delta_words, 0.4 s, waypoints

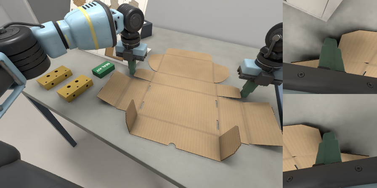R 370 358 337, 0 100 -1, 95 -1 -31, 0. L -38 360 470, -1 100 -1, 95 1 -31, 0. Base. Head 19 47. Camera 375, 0 73 68, 100 0 0

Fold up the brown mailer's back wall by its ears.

R left 15 up 19 away 5 tipaway 0 open 1 L right 16 up 20 near 6 tipaway 0 open 1 B500500500 E500500
